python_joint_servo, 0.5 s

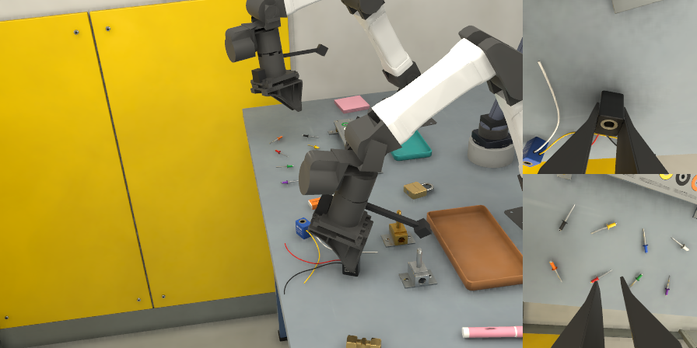R joints 11 29 69 84 80 -7, 397 -208 968, -7 17 -98, -31 93 18, 22. L joints 3 22 100 44 81 -31, 443 277 873, 23 -17 -96, 58 82 0, 22. Camera 773 1131 1607, -17 -84 -51, -97 25 -8
right.servo_j([0.195, 0.510, 1.206, 1.459, 1.391, -0.131])
right.gripper.move(0.022)
left.servo_j([0.048, 0.389, 1.742, 0.764, 1.411, -0.544])
left.gripper.move(0.022)

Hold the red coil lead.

right.servo_j([0.352, 0.572, 1.120, 1.439, 1.192, -0.281])
left.servo_j([0.068, 0.314, 1.591, 1.005, 1.404, -0.593])
left.gripper.move(0.011)
